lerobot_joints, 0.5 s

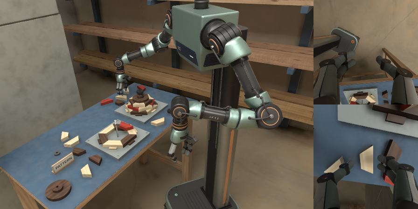R joints -3 51 64 55 -71 -69, 356 -617 65, 0 0 -100, 67 75 0, 55, tips 0 -37 145, 12 35 147, -12 35 147. L joints -23 35 133 33 -103 -132, 292 312 181, 0 0 -100, 91 41 0, 48, tips 0 33 146, 12 -32 147, -12 -32 147. Torso joints 931. Base. Camera 596 1030 883, -25 -83 -50, -95 32 -6
{"right_j1.pos": -3.0, "right_j2.pos": 51.1, "right_j3.pos": 64.2, "right_j4.pos": 54.9, "right_j5.pos": -71.2, "right_j6.pos": -69.2, "right_grip.pos": 43, "right_thumb_x.pos": 0.0, "right_thumb_y.pos": -36.6, "right_thumb_z.pos": 145.4, "right_index_x.pos": 11.5, "right_index_y.pos": 35.2, "right_index_z.pos": 146.6, "right_middle_x.pos": -11.5, "right_middle_y.pos": 35.5, "right_middle_z.pos": 146.6, "left_j1.pos": -22.5, "left_j2.pos": 35.5, "left_j3.pos": 132.8, "left_j4.pos": 33.2, "left_j5.pos": -103.3, "left_j6.pos": -131.8, "left_grip.pos": 38, "left_thumb_x.pos": 0.0, "left_thumb_y.pos": 33.3, "left_thumb_z.pos": 145.6, "left_index_x.pos": 11.5, "left_index_y.pos": -32.0, "left_index_z.pos": 147.0, "left_middle_x.pos": -11.5, "left_middle_y.pos": -31.8, "left_middle_z.pos": 147.0, "t1.pos": 930.9, "forward.pos": 0.0, "left.pos": 0.0, "turn_left.pos": 0.0}

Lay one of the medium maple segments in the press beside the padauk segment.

{"right_j1.pos": 0.4, "right_j2.pos": 47.3, "right_j3.pos": 58.2, "right_j4.pos": 51.9, "right_j5.pos": -69.1, "right_j6.pos": -72.8, "right_grip.pos": 44, "right_thumb_x.pos": 0.0, "right_thumb_y.pos": -36.8, "right_thumb_z.pos": 145.5, "right_index_x.pos": 11.5, "right_index_y.pos": 35.9, "right_index_z.pos": 146.7, "right_middle_x.pos": -11.5, "right_middle_y.pos": 35.8, "right_middle_z.pos": 146.7, "left_j1.pos": -22.5, "left_j2.pos": 35.4, "left_j3.pos": 132.7, "left_j4.pos": 33.2, "left_j5.pos": -103.3, "left_j6.pos": -131.9, "left_grip.pos": 38, "left_thumb_x.pos": 0.0, "left_thumb_y.pos": 33.4, "left_thumb_z.pos": 145.9, "left_index_x.pos": 11.5, "left_index_y.pos": -32.3, "left_index_z.pos": 147.0, "left_middle_x.pos": -11.5, "left_middle_y.pos": -32.1, "left_middle_z.pos": 147.1, "t1.pos": 930.9, "forward.pos": 0.1, "left.pos": 0.1, "turn_left.pos": 0.0}
